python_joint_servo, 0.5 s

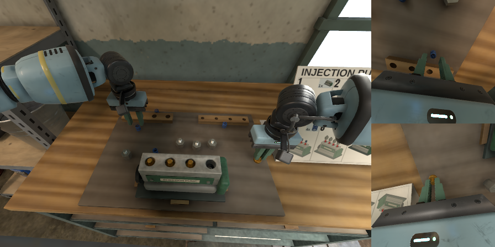R joints 128 47 -111 115 -89 75 -114, 455 -218 45, 0 0 -100, -1 100 0, 10. L joints 120 37 -99 88 93 -82 51, 564 208 60, 0 -1 -100, 0 100 -1, 31. Torso joints 399. Base. Head 3 48. Camera 195 4 472, 67 4 -74, 6 -100 0
right.servo_j([2.228, 0.822, -1.944, 2.007, -1.559, 1.306, -1.992])
right.gripper.move(0.010)
left.servo_j([2.091, 0.638, -1.734, 1.532, 1.618, -1.433, 0.890])
left.gripper.move(0.031)
torso.move(0.399)
base.move(0.000, 0.000, 0.000)
head.move(0.055, 0.839)

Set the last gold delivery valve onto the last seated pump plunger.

right.servo_j([2.371, 0.758, -1.862, 2.066, -1.397, 1.407, -1.893])
right.gripper.move(0.000)
left.servo_j([2.095, 0.639, -1.733, 1.534, 1.619, -1.435, 0.890])
torso.move(0.398)
